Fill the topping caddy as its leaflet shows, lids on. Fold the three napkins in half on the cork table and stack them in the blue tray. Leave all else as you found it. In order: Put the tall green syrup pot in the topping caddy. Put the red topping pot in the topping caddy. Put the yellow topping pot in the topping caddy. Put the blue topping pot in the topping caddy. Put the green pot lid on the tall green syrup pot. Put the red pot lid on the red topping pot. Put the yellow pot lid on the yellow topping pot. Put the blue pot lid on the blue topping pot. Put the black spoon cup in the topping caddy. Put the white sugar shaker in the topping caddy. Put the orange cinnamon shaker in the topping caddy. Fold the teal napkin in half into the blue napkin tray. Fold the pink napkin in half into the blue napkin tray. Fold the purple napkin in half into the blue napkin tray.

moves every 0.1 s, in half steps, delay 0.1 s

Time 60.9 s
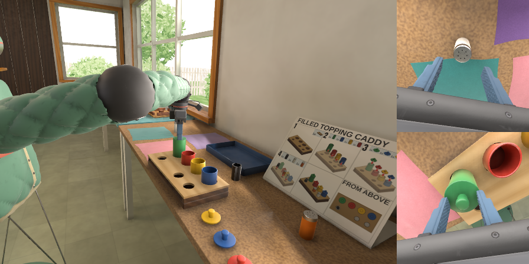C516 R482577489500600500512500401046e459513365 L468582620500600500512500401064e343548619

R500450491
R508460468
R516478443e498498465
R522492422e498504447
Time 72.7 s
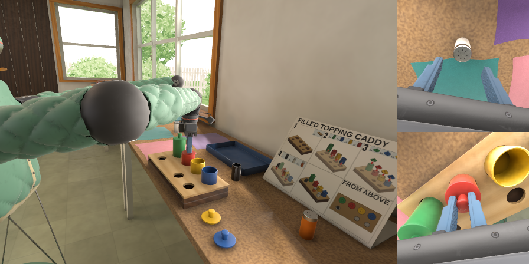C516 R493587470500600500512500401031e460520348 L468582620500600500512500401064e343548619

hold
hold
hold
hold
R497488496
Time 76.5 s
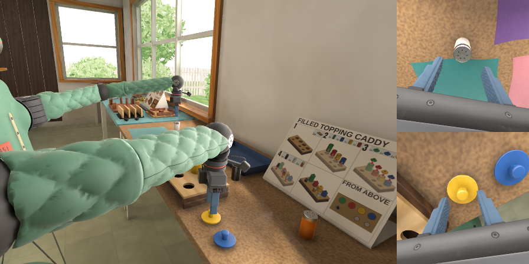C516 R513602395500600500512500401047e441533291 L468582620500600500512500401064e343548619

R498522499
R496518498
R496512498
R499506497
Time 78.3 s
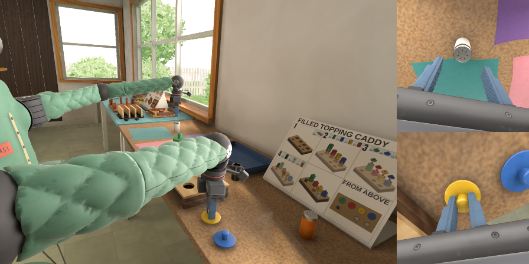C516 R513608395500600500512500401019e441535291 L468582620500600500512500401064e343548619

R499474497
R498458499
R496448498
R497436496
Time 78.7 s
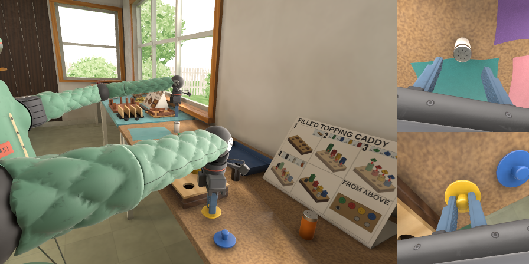C516 R513598395501600500512500401019e440532291 L468582620500600500512500401064e343548619

R498430499e503472513
R497428501e503470515
R498428504e506472519
R494436520
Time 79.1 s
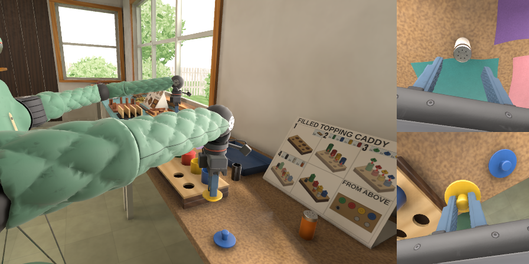C516 R513583396501600500512500401019e439525292 L468582620500600500512500401064e343548619

R492444541
R488468563
R486484580
R484496588e540492575
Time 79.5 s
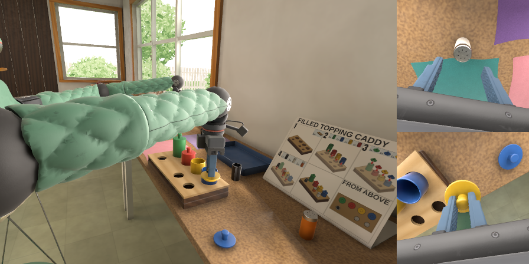C516 R510577411500600499512499401019e444521301 L468582620500600500512500401064e343548619

R483500590e538492576
R483498590502500501500e537494577
R484498588
R484500588
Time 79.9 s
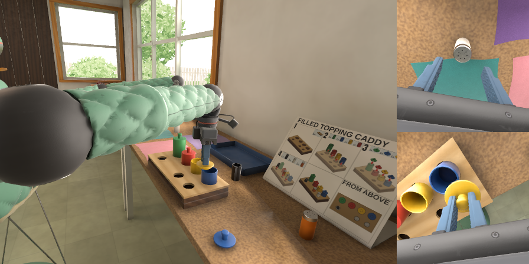C516 R507577429500600500512500401019e450518316 L468582620500600500512500401064e343548619

R483500586
R486498576
R489500562e521500565
R489506544
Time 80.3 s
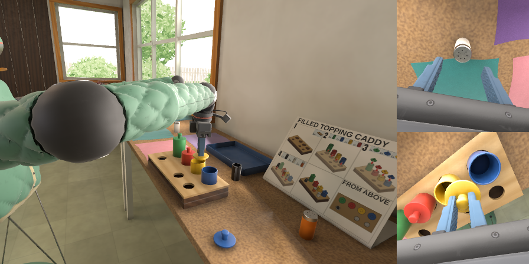C516 R504578446500600500512500401019e455518329 L468582620500600500512500401064e343548619

R492512529
R497518514
R498518504
R498508499
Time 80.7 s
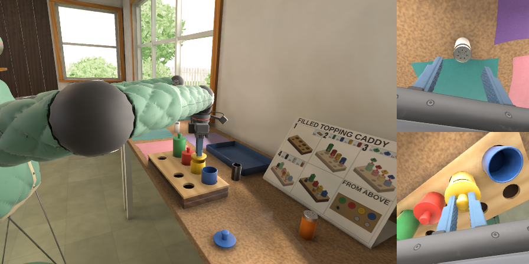C516 R503582451500600500512500401019e456519333 L468582620500600500512500401064e343548619

hold
hold
hold
R496502498
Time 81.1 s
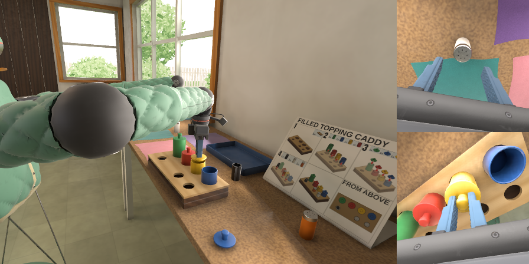C516 R503583451500600500512500401019e456519333 L468582620500600500512500401064e343548619

R495506497
R497506496
R499506497
R498508499
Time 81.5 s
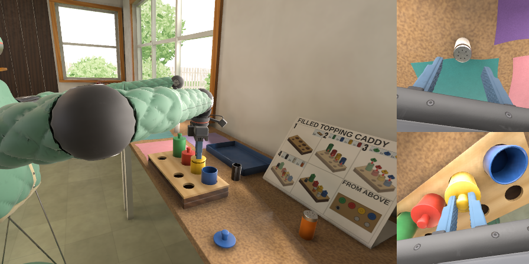C516 R503585451500600500512500401019e457520333 L468582620500600500512500401064e343548619

R496508498
R497508496
R499508497
hold
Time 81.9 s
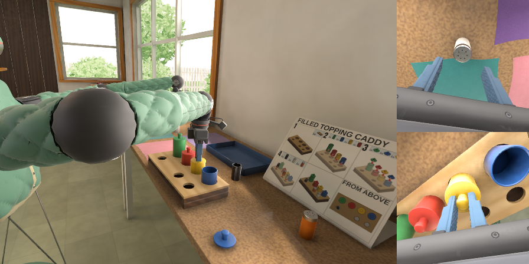C516 R503586451500600500512500401019e457521333 L468582620500600500512500401064e343548619

hold
hold
R498504499500500500527
hold
hold
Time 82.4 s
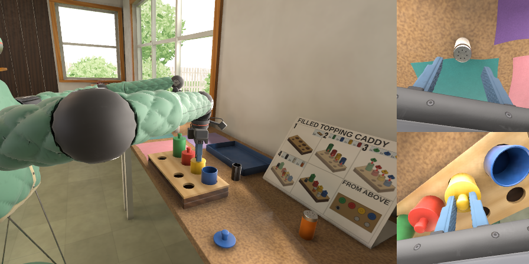C516 R503587451500600500512500401044e457522333 L468582620500600500512500401064e343548619

R497500496
hold
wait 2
R496490498
R497476496
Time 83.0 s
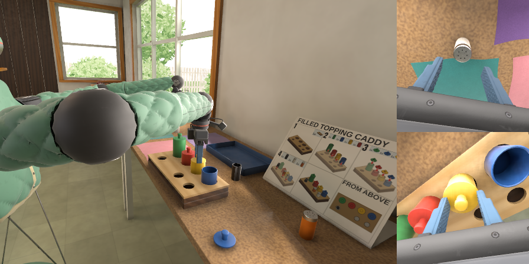C516 R503587451500600500512500401046e457521333 L468582620500600500512500401064e343548619

R497460496
R499452493
R504456471e495486493
R510470446e491494473
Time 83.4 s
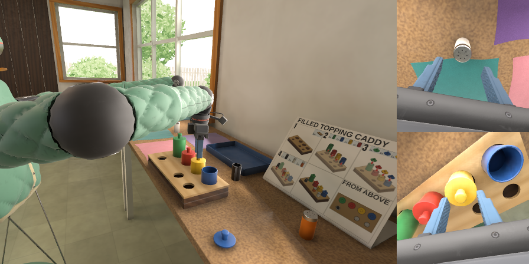C516 R503579450500600500512500401046e455517330 L468582620500600500512500401064e343548619

R514490424e489508456
R516502412e486516448
R519504406e482516443
R519502406
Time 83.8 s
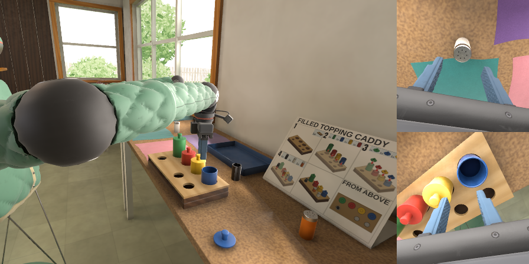C516 R507577433500600500512500401046e451518316 L468582620500600500512500401064e343548619

R517502405
R516504403
R519504402e477516448
R519504402e477514452
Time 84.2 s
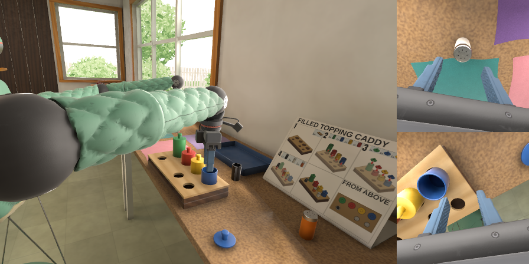C516 R512579409500600500512500401046e444522301 L468582620500600500512500401064e343548619

R517502405e477514457
R518504408
R519508411
R516514416
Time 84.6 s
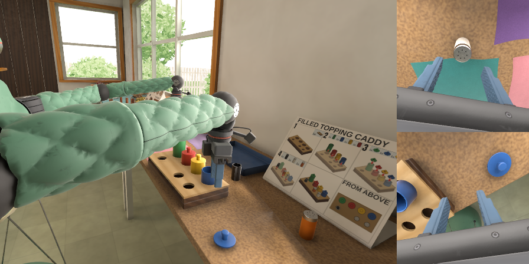C516 R516580391500600500512500401046e437525289 L468582620500600500512500401064e343548619

R512522434
R508530450e492516485
R506536463
R505540469
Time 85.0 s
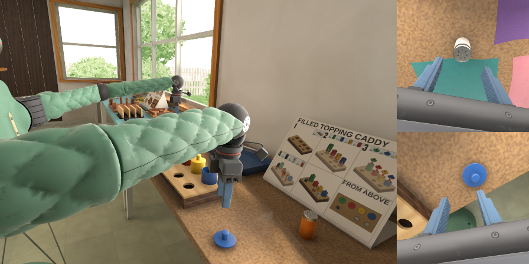C516 R519587377500600500512500401046e434528283 L468582620500600500512500401064e343548619

R504544475
R503542481
R502534488
R500520491
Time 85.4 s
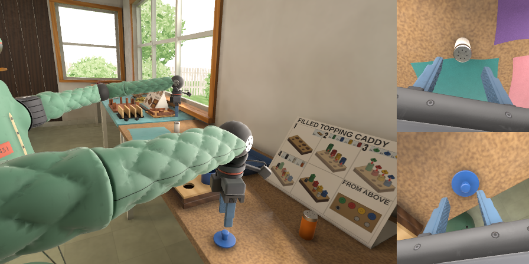C516 R521596373500600500512500401046e433533281 L468582620500600500512500401064e343548619

R498510495
R497502496
hold
hold
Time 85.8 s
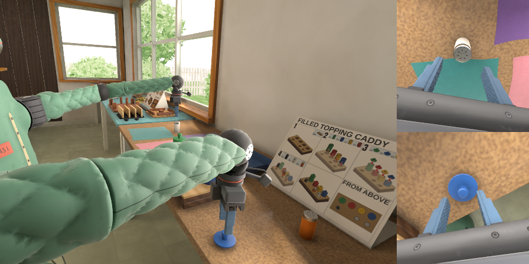C516 R521598373500600500512500401046e433534281 L468582620500600500512500401064e343548619

R499504497
R499512497
R498520499
R498522499
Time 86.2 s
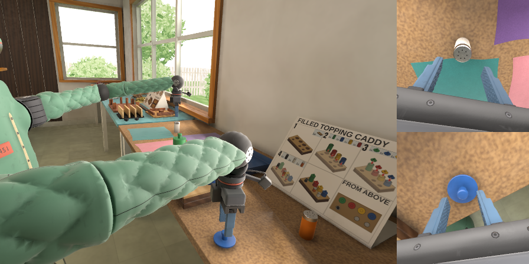C516 R521601373500600500512500401046e433535281 L468582620500600500512500401064e343548619

R498524499e509508509
R499524497
R499518497
R498514499
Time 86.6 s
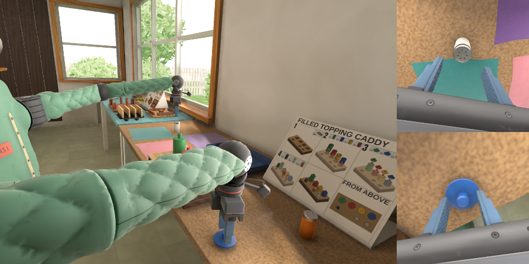C516 R521607373500600500512500401046e434536281 L468582620500600500512500401064e343548619

hold
hold
R499496497500500500467
hold
R498498499
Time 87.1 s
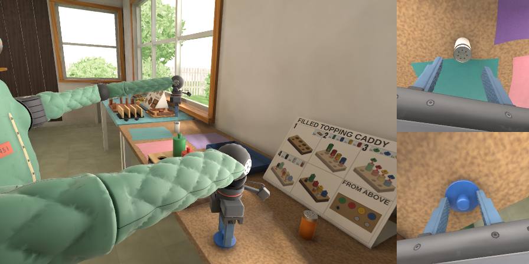C516 R521608373500600500512500401046e434537281 L468582620500600500512500401064e343548619

hold
hold
hold
R497498496501500498492
hold
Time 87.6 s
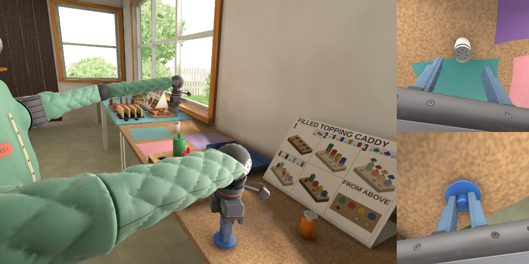C516 R521608373500600500512500401019e434537281 L468582620500600500512500401064e343548619

R498498499500500500500
R498498499
hold
R499496497
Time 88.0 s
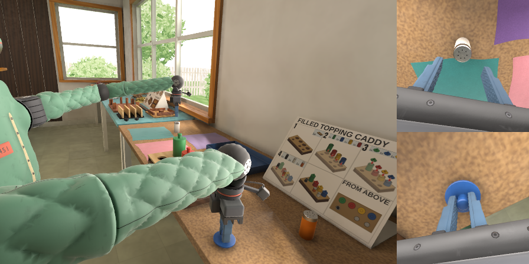C516 R521608373500600500512500401019e434537281 L468582620500600500512500401064e343548619

R499488497
R498476499
R498458499
R498446499
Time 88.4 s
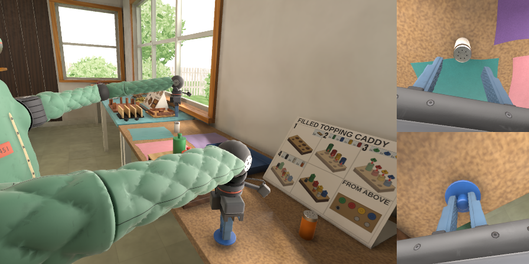C516 R521603373500600500512500401019e433535281 L468582620500600500512500401064e343548619

R496436498
R498428499e506472514
R499426502e507468517
R498428508
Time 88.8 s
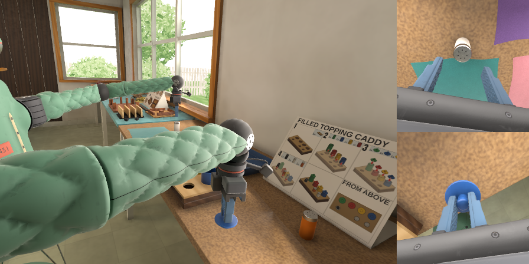C516 R521588373500600500512500401019e432529281 L468582620500600500512500401064e343548619

R494440529
R493454553
R491474574
R487490586e540488559
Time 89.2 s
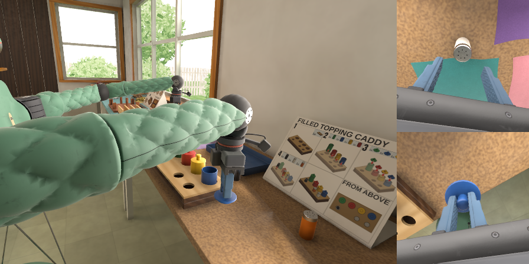C516 R519578387500600500512500401019e436525288 L468582620500600500512500401064e343548619

R486496592e541488564
R486496592e542494567
R487496590e543500569
R486496592e543500574
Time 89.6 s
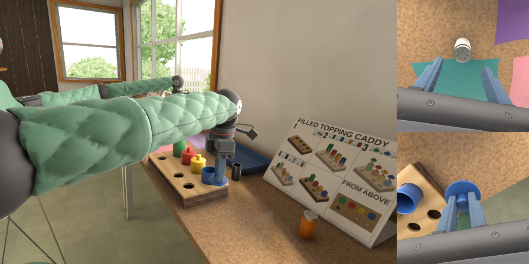C516 R517578405500600499512499401019e444522300 L468582620500600500512500401064e343548619

R487498590e541496577
R489498587e536496575
R489496578e532500568
R489498564e529504562
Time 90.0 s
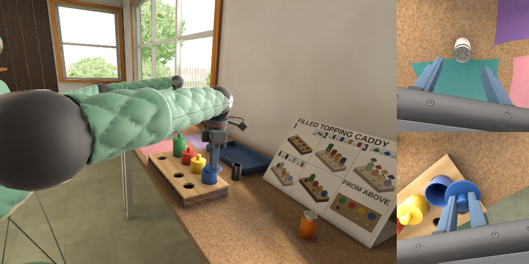C516 R514578426500600499512499401019e450520314 L468582620500600500512500401064e343548619

R492506546e523510548
R493514530e520516540
R497516514e514516525
R497516505e511512519
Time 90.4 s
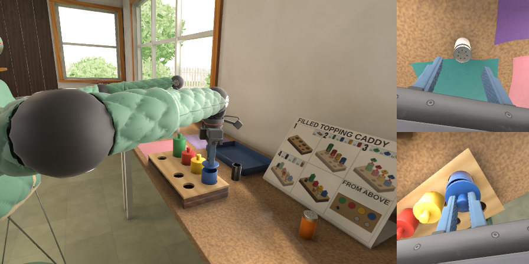C516 R513581432500600500512500401019e453521320 L468582620500600500512500401064e343548619

hold
hold
hold
R499498497
hold
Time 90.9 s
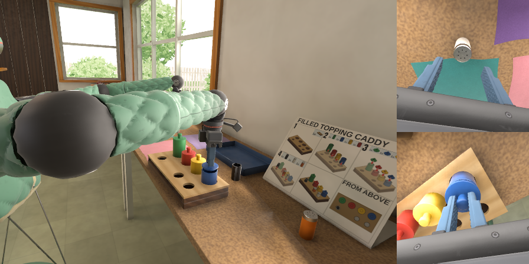C516 R513582433500600500512500401019e453521320 L468582620500600500512500401064e343548619

R499498497
R499498497
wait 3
R497500496
R496504498
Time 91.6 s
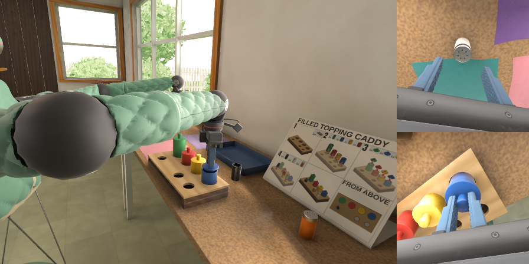C516 R514583432500600500512500401019e453521320 L468582620500600500512500401064e343548619

R496506498
R498506499
R499508497
R499508497
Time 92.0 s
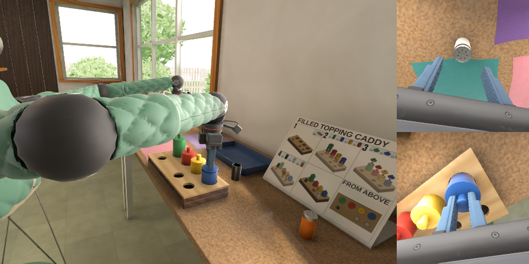C516 R513585432500600500512500401019e453522320 L468582620500600500512500401064e343548619

R498506499
R498506499
hold
hold
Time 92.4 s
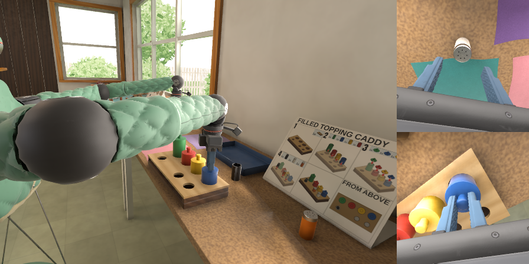C516 R513586432500600500512500401019e453523320 L468582620500600500512500401064e343548619

hold
R497504496500500500528
hold
hold
R498498499
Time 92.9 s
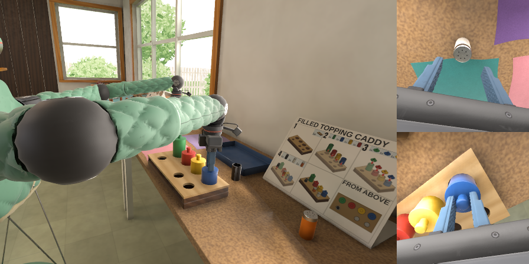C516 R513587432500600500512500401045e453523320 L468582620500600500512500401064e343548619

R498498499
hold
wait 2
R498488499
R498476499
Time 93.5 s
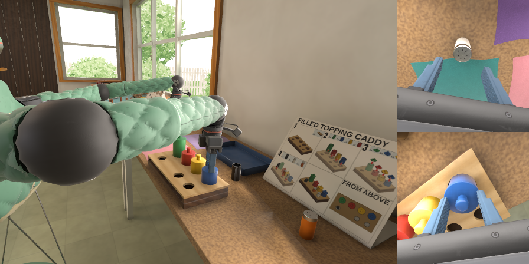C516 R513586432500600500512500401047e453523320 L468582620500600500512500401064e343548619

R499460497
R502452501500500500513
R517458515
R535474532
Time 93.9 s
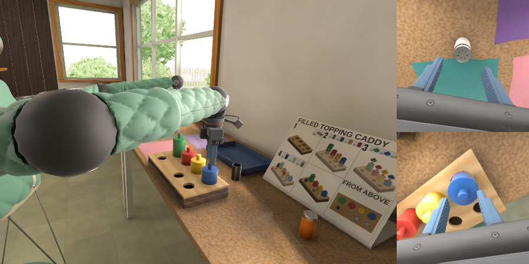C516 R516577435500600500512500401060e454520323 L468582620500600500512500401064e343548619

R549490545e527504579
R554502553e528510586
R556506553e527518591
R558508553e526522594
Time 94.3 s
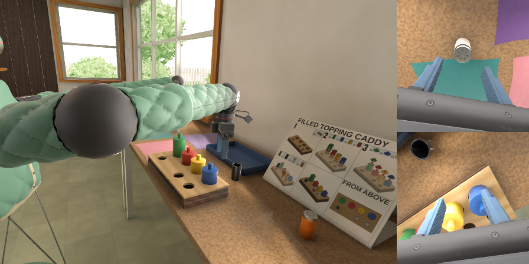C516 R527578446499600500512500401060e458520339 L468582620500600500512500401064e343548619

R556508549
R550510546
R540518536
R531526527
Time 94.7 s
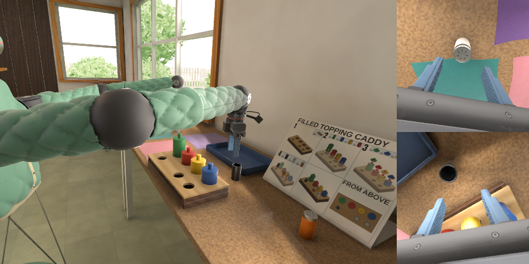C516 R538581456499600500512500401060e462524354 L468582620500600500512500401064e343548619

R522530518
R518532514
R511528510
R506520505
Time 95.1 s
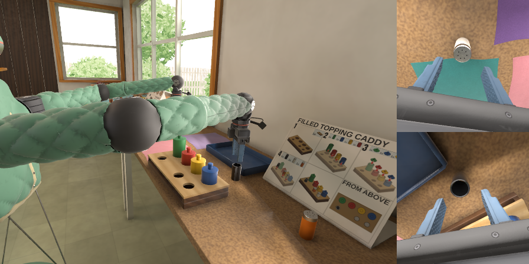C516 R543589460500600500512500401060e463529361 L468582620500600500512500401064e342548619

hold
hold
R499496497
hold
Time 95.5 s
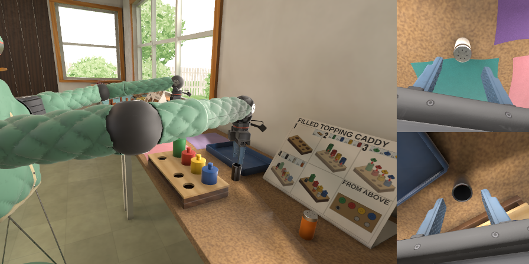C516 R543590461500600500512500401060e463529361 L468582620500600500512500401064e342548619

R498500499
R498506499
R498512499
R497522496
R497530496
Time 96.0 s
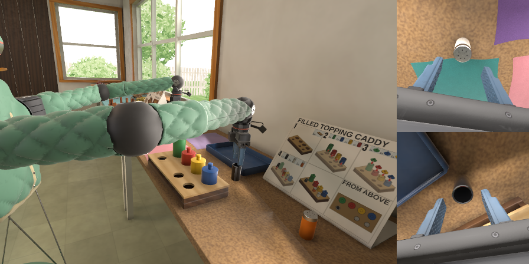C516 R544592461500600500512500401060e463531361 L468582620500600500512500401064e343548619

R498534499
R498532499
R498524499
R498516499
